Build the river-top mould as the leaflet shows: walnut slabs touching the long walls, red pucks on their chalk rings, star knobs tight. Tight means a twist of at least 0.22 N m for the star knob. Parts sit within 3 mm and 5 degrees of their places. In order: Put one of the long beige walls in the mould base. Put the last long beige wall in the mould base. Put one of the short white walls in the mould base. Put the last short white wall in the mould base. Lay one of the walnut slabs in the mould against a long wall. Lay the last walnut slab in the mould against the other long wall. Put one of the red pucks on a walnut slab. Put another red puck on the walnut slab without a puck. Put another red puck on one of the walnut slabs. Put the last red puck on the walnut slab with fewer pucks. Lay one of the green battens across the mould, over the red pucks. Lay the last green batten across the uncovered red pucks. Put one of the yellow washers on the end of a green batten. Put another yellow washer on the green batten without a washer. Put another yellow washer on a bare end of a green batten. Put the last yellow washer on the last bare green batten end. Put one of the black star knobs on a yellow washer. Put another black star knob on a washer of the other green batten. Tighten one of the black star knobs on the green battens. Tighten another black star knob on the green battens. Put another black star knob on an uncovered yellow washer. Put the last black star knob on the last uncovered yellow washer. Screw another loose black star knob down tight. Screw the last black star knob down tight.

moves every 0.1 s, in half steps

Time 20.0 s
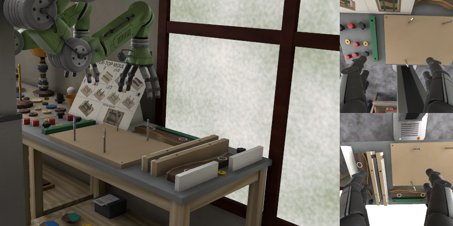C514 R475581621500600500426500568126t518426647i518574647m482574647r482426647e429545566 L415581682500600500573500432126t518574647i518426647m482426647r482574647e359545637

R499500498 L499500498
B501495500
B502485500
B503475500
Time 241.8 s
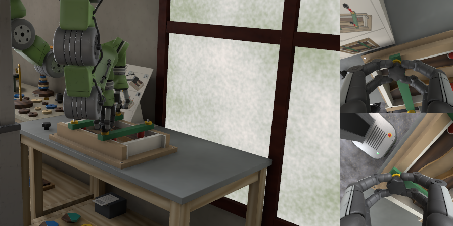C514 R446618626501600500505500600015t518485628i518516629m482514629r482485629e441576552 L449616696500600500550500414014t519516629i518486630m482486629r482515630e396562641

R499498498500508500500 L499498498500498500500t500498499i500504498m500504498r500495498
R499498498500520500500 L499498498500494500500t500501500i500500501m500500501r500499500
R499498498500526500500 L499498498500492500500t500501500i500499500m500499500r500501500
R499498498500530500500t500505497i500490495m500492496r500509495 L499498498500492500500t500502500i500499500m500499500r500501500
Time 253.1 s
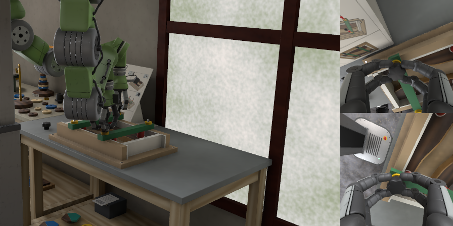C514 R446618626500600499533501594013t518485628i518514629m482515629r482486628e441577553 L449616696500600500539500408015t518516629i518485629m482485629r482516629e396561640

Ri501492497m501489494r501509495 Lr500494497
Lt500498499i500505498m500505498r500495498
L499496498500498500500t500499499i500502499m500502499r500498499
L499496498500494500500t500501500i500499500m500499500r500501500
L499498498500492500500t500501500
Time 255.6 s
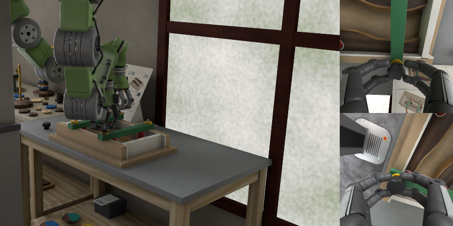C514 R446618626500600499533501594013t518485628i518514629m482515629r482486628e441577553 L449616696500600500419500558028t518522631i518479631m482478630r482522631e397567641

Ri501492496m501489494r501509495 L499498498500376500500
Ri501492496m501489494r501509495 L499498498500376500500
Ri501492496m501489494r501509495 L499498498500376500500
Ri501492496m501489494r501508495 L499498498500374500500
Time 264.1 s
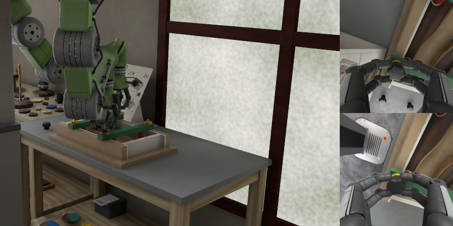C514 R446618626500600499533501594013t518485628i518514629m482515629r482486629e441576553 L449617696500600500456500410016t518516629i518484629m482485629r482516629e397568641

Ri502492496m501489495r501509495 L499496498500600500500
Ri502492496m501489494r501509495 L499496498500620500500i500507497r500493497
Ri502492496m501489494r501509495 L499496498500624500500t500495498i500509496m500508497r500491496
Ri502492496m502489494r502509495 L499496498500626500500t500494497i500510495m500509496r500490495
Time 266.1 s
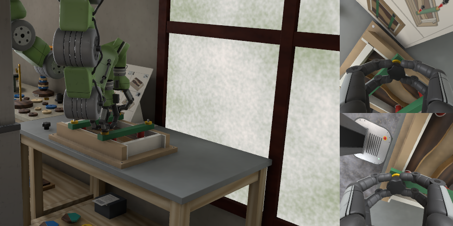C514 R446618626500600499533501594013t518485628i518514629m482515629r482486628e441576553 L449617696500600500599500487015t518515629i518485629m482485629r482515629e397563640

Ri502492496m502489494r502509495 L499498498500624500500
Ri502492496m502489494r502509495 L499496498500626500500
Ri502492496m502489494r502509495 L499496498500622500500
Ri502492496m502489494r502509495 L499496498500592500500
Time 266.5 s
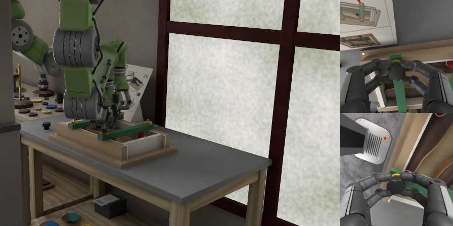C514 R446618626500600499533501594013t518485628i518514629m482515629r482486628e441576553 L449617696500600500556500417015t518515629i518485629m482485629r482515629e396561640

Ri502492496m502489494r502509495 L499496498500558500500
Ri502492496m502489494r502509495 L499496498500528500500t500496498i500508496m500507497r500491495
Ri502492496m502489494r502509495 Lt500497498i500506497m500504498r500494496
Ri502492496m502489494r502509495
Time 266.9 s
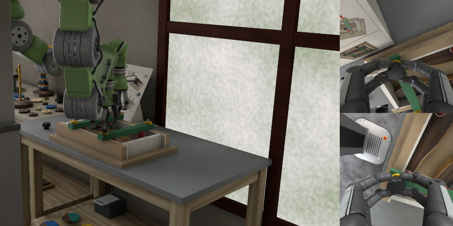C514 R446618626500600499533501594013t518485628i518514629m482515629r482486628e441576553 L449617696500600500540500408015t518516629i518485629m482485629r482516629e396561640

Ri502492496m502489494r502509495
Ri502492496m502489494r502509495 Lt500498499i500505498m500504499r500495497
Ri502492496m502489494r502509495 L499498498500498500500t500499499i500502499m500501499r500498499
Ri502492496m502489494r502509495 L499498498500494500500t500501500i500499500m500499500r500501500
Ri502492496m502489494r502509495 L499498498500492500500t500501500i500499500m500499500
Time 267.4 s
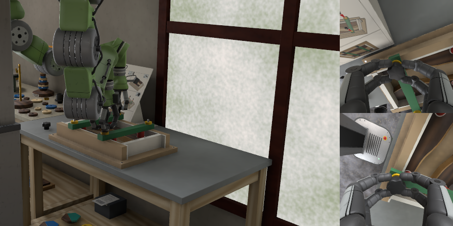C514 R446618626500600499533501594013t518485628i518514629m482515629r482486628e441576553 L449617696500600500542500409018t518517629i518484629m482484629r482517629e396561640

Ri502492496m502489494r502509495 L499498498500492500500t500502500i500498500m500498500r500502500
Ri502492496m502489494r502509495 L499498498500486500500t500502500i500498500m500498500r500502500
Ri502492496m502489494r502509495 L499498498500472500500t500503500i500496500m500497500r500503500
Ri502492496m502489494r502509495 L499498498500434500500m500497500r500503500
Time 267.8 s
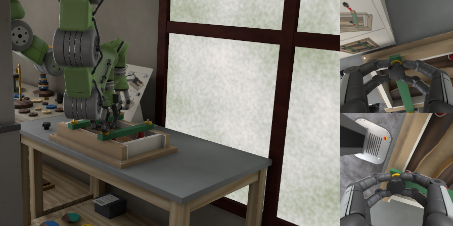C514 R446618626500600499533501594013t518485628i518514629m482515629r482486628e441576553 L450617696500600500556500417024t518520629i518481629m482481630r482520629e396561640

Ri502492496m502489494r502509495 L498500496500398500500i500499500m500498500
Ri502492496m502489494r502509495 L498500496500380500500t500501500i500499500r500501500
Ri502492496m502489494r502509495 L499498498500376500500t500501501i500499501r500500501
Ri502492496m502489494r502509495 L499498498500376500500m500499501r500501501
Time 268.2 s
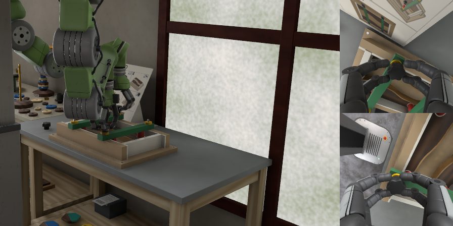C514 R446618626500600499533501594013t518485628i518514629m482515629r482486628e441576553 L449617696500600500599500486027t518522630i518479630m482480630r482521630e396563640

Ri502492496m502489494r502509495 L499498498500376500500i500499501
Ri502492496m502489494r502509495 L499498498500376500500m500499501
Ri502492496m502489494r502509495 L499498498500374500500
Ri502492496m502489494r502509495 L501498497500374500500m500499500
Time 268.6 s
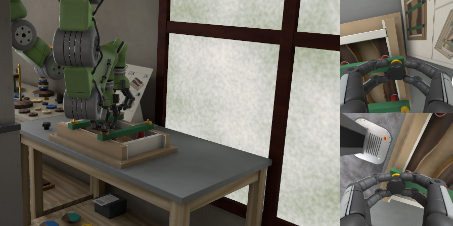C514 R446618626500600499533501594013t518485628i518514629m482515629r482486628e441576553 L449617696500600500573500568027t518522630i518479630m482479631r482522630e397564641

Ri502492496m502489494r502509495 L501498497500376500500
Ri502492496m502489494r502509495 L498500496500376500500
Ri502492496m502489494r502509495 L499498498500374500500
Ri502492496m502489494r502509495 L499498498500376500500
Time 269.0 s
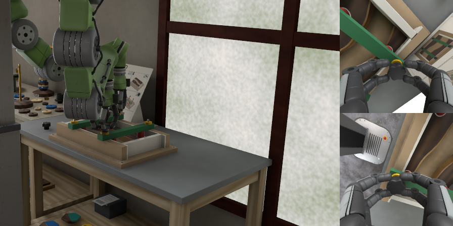C514 R446618626500600499533501594013t518485628i518514629m482515629r482486628e441576553 L450617696500600500494500600027t518522630i518479630m482478631r482522630e397566641

Ri502492496m502489494r502509495 L499498498500376500500
Ri502492496m502489494r502509495 L499498498500376500500
Ri502492496m502489495r502509495 L499498498500374500500
Ri502492496m502489494r502509495 L499498498498374501500
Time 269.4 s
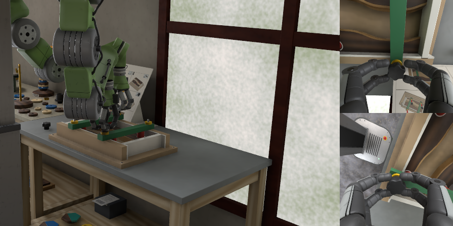C514 R446618626500600499533501594013t518485628i518514629m482515629r482486628e441576553 L449617696500600500419500559027t518522630i518479630m482478631r482522630e397567641

Ri502492496m502489494r502509495 L499498498498376501500
Ri502492496m502489494r502509495 L499498498500376500500
Ri502492496m502489494r502509495 L498500496500376500500
Ri502492496m502489495r502509495 L499498498500376500500
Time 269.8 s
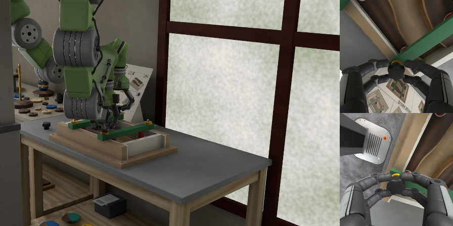C514 R446618626500600499533501594013t518485628i518514629m482515629r482486628e441576553 L449617696500600499403500476027t518522630i518479630m482478631r482522630e397567641

Ri502492496m502489494r502509495 L499498498500376500500
Ri502492496m502489494r502509495 L499498498500376500500
Ri502492496m502489494r502509495 L499498498500380500500
Ri502492496m502489494r502509495 L499498498500410500500
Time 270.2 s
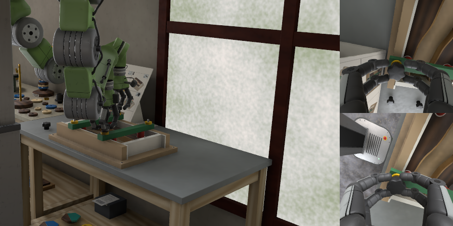C514 R446618626500600499533501594013t518485628i518514629m482515629r482486628e441576553 L450617696500600500454500411027t518522630i518479630m482478631r482522630e397568641

Ri502492496m502489494r502509495 L499498498500448500500t500497500i500503500m500503500r500498500
Ri502492496m502489494r502509495 L499498498500480500500t500492500i500508500m500508500r500492500
Ri502492496m502489494r502509495 L499498498500498500500t500498500i500503500m500503500r500497500
Ri502492496m502489494r502509495 L498498496500506500500t500499499i500504498m500504498r500497498
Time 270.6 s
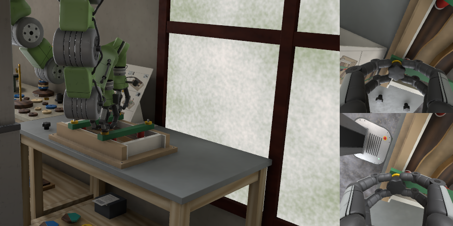C514 R446618626500600499533501594013t518485628i518514629m482515629r482486628e441576553 L450617696500600499466500406020t518518630i518483631m482482631r482518630e397568641

Ri502492496m502489494r502509495 L499500498500508500500t500496497i500508495m500508495r500492495
Ri502492496m502489494r502509495 L499500498502512499500t500494497
Ri502492496m502489495r502509495 L499498498502524499500r500493497
Ri502492496m502489495r502509495 L499496498500562500500t500496498
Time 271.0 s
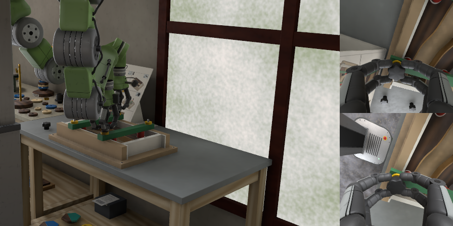C514 R446618626500600499533501594013t518485628i518514629m482515629r482486628e441576553 L450617696500600500454500411015t518516629i518485629m482484629r482516628e397568641

Ri502492496m502489494r502509495 L499496498500600500500
Ri502492496m502489494r502509495 L499496498500622500500i500507497m500507497r500493497
Ri502492496m502489494r502509495 L499498498502624499500t500495497i500508496m500508496r500492496
Ri502492496m502489494r502509495 L499498498500626500500t500494497i500510495m500510495r500490495
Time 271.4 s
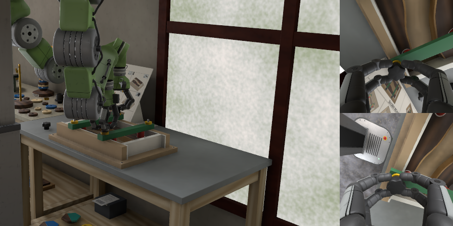C514 R446618626500600499533501594013t518485628i518514629m482515629r482486628e441576553 L450617696500600500403500475015t518516629i518485629m482485629r482516628e397568641

Ri502492496m502489494r502509495 L499496498500626500500
Ri502492496m502489494r502509495 L499496498500626500500r500490495
Ri502492496m502489494r502509495 L499496498502626499500
Ri502492496m502489494r502509495 L499496498502626499500
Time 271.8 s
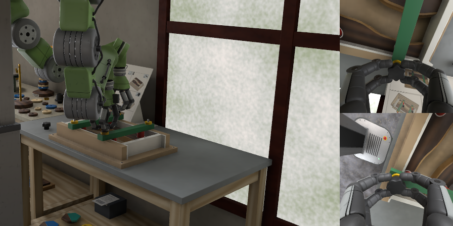C514 R446618626500600499533501594013t518485628i518514629m482515629r482486628e441576553 L450617696500600500420500560015t518515629i518485629m482485629r482516629e397567641

Ri502492496m502489494r502509495 L499496498500626500500
Ri502492496m502489494r502509495 L499496498500624500500
Ri502492496m502489494r502509495 L499496498500624500500
Ri502492496m502489495r502509495 L499496498500626500500
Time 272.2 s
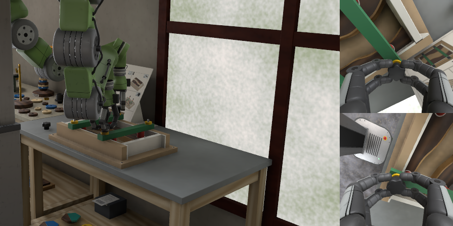C514 R446618626500600499533501594013t518485628i518514629m482515629r482486628e441576553 L449617696500600500495500600014t518515629i518485629m482485629r482515629e397566641

Ri502492496m502489494r502509495 L499496498500628500500
Ri502492496m502489494r502509495 L499496498500626500500t500497498i500506497m500505497r500495497
Ri502492496m502489494r502509495 L499496498500626500500
Ri502492496m502489494r502509495 L499498498499626498500i500507496m500506497r500493497
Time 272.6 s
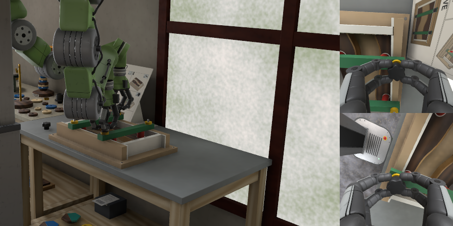C514 R446618626500600499533501594013t518485628i518514629m482515629r482486628e441576553 L449617696499600500574501567015t518515629i518485629m482485629r482516629e397564641

Ri502492496m502489494r502509495 L499498498499622498500t500496497i500509495m500508496r500491495
Ri502492496m502489494r502509495 L499496498500594500500t500495497i500511494m500508495r500489494
Ri502492496m502489494r502509495 L499496498502564499500r500489495e503500501
R499498498500500500500i502492496m502489494r502509495 L499498498500476500500t500496498i500510495m500507496
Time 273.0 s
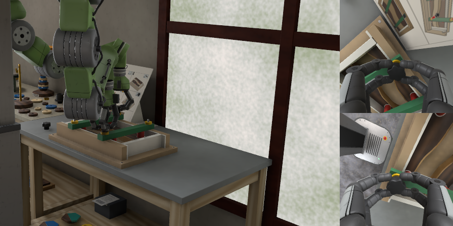C514 R446618626500600499533501594013t518485628i518514629m482515629r482486628e441576553 L449617696500600500598500518013t519514628i518485628m482487628r482515628e396563640

Ri502492496m502489495r502509495
Ri502492496m502489495r502509495
Ri502492496m502489495r502509495 Lr500492495
Ri502492495m502489494r502509495
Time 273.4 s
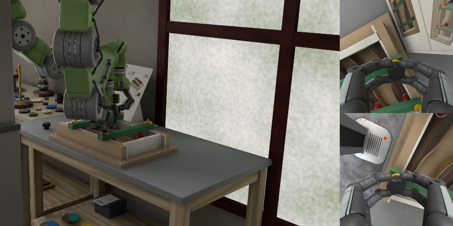C514 R446618626500600499532501595013t518485628i518514629m482515629r482486628e441577553 L449617696500600500593500536013t519515628i518486628m482485628r482514628e397564641

Ri502492496m502489494r502509495 L499498498500504500500
Ri502492496m502489494r502509495 L499498498500514500500
Ri502492496m502489495r502509495 L499498498500524500500
Ri502492496m502489495r502509495 L499498498500530500500
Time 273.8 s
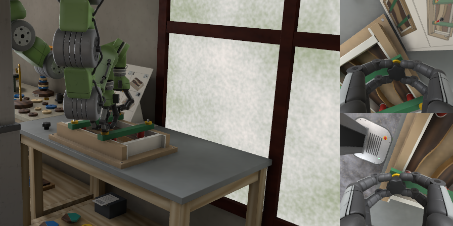C514 R446618626500600499532501595013t518485628i518514629m482515629r482486628e441577553 L449617696500600500597500524013t519515628i518486628m482486628r482515628e397563641

Ri502492496m502489494r502509495 L499498498500530500500t500496498i500507496m500506497r500492496
Ri502492496m502489494r502509495 L499498498500528500500i500509496m500507496r500491495
Ri502492496m502489494r502509495 L499498498500524500500t500496498i500510495r500490495
Ri502492496m502490495r502509495
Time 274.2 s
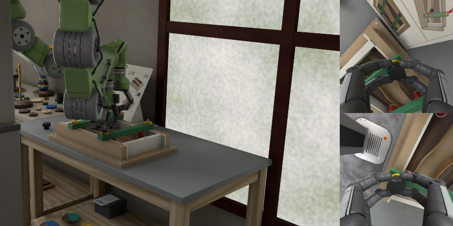C514 R446618626500600499532501595013t518485628i518514629m482515629r482486628e441577553 L449617696500600500600500508012t519514628i518485628m482487628r482515628e397563641

Ri502492496m502490495r502509495
Ri502492496m502489495r502509495
Ri502492496m502489494r502509495
Rt500503498i501495498m501494497r501505497 Lt500498499i500506497m500504498r500494497
Rt500501500i500499500m500499500r500501500 Lt500499500i500501500m500501500r500499500
R499498498500502500500t500499500i500501500m500501500r500499500 Lt500501500i500499500m500499500r500501500
Rt500499500i500502500m500501500r500499500 Lt500502500i500499500m500498500r500501500
R499490498t500498500i500502500m500502500r500498500 L499490498t500503500i500499500m500497500r500502500
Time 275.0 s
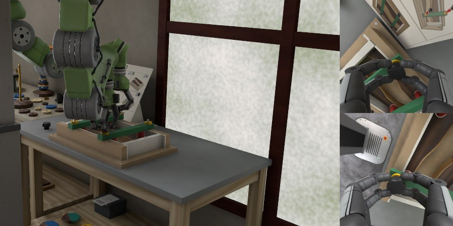C514 R446618626500600499532501595017t518483629i518516629m482517629r482484629e441577553 L449617696500600500600500508016t519515628i518483629m482486629r482517629e397563641

R499472498t500497500i500503500m500502500r500498500 L499470498t500504500i500498500m500496500r500502500
R506456498503502501500t500493500i500507500m500506500r500493500 L496454502499500498500t500508502i500493501m500491500r500507501
R515452494t500493501i500507500m500506501r500493500 L490450506501494497500t499507500m500491500r500507500
R533464486t500496501i500505501m500504501r500494501e504474498 L475470513500482500500t499505501r500504501e498496505
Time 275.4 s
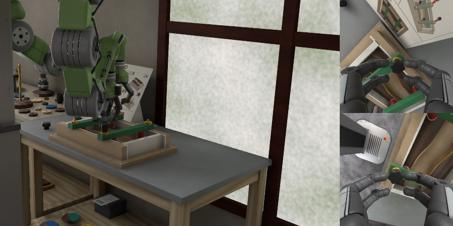C514 R448610626500600500533500594032t518475630i518523630m482523630r482477630e442575553 L448609697501600500599499510030t519523630i518477630m482477630r482524630e396561641

R558480482t500500501m500502501r500498501 L460492528500470500500i500498501m500498501
R582494478 L444512543500456500500
R602502474 L426526555498444501500
R614500472 L415530566500434500500
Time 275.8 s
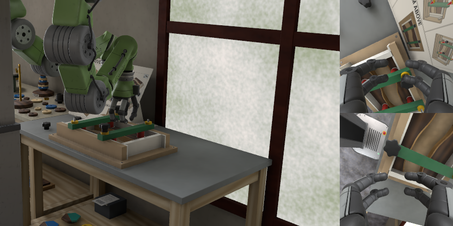C514 R466608621499600500533500594032t518476630i518524630m482524630r482476630e443572552 L436612707501600499590500543032t518524630i518476630m482476630r482524630e393562644

R619498469499500498500 L404534571500428500500
R621498468 L400534572501424502500
R623498468 L398532573501422502500
R621500468 L402534572501424502500
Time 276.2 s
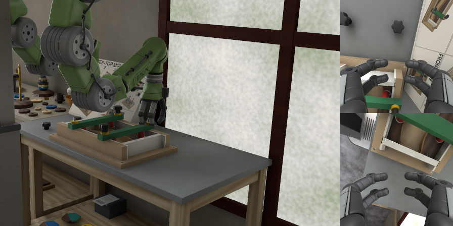C514 R491608615499600500533500594032t518476630i518524630m482524630r482476630e448570555 L415620722501600499555500583032t518524630i518476631m482476630r482524630e386563651

R613500470 L411536568501430502500
R598504474 L425540558503442501500
R576512479 L444548541503456501500
R552522485 L464552524502472499500
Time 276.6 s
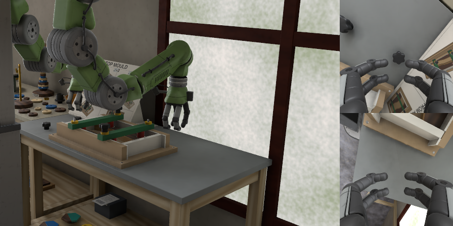C514 R509610611499600500533500594032t518476630i518524630m482524630r482476630e456569559 L401629733501600499520501598032t518524630i518476631m482476630r482524630e381562658

R527528491 L482546510502486499500
R511526495 L494532502
R501514497 L499514498
hold
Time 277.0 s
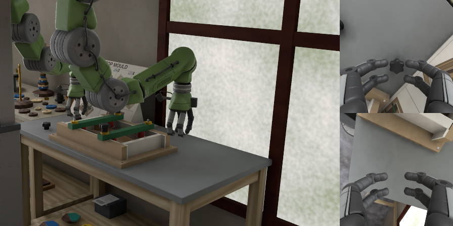C514 R512615610500600500533500594032t518476630i518524630m482524630r482476630e457571559 L400635734501600499517500599032t518524630i518476631m482476630r482524630e381561660

R499498498
hold
Re503508503 L501500497e503512501
L501506497
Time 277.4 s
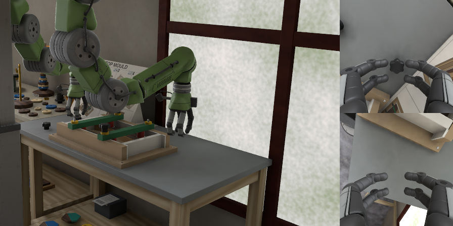C514 R512615610500600500533500594032t518476630i518524630m482524630r482476630e457571559 L400635734501600500517500599032t518524630i518476631m482476630r482524630e381562660

L499514498
L500516500501500502500
L502520499
L502516499
